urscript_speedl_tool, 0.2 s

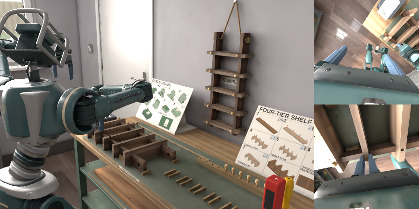R -302 546 1396, 1 100 0, 61 0 -79, 12. L -526 287 1534, 0 100 0, 88 0 -48, 110. Base. Camera 643, 0 28 96, 100 0 0

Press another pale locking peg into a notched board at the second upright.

speedl(in_tool([0.000, 0.000, -0.029, 0.00, 0.02, 0.00]), a=5) # right
rq_move(189) # right
speedl(in_tool([0.000, 0.000, 0.000, 0.00, 0.00, 0.00]), a=5) # left
rq_move(0) # left
set_base([0.000, 0.000, 0.00])
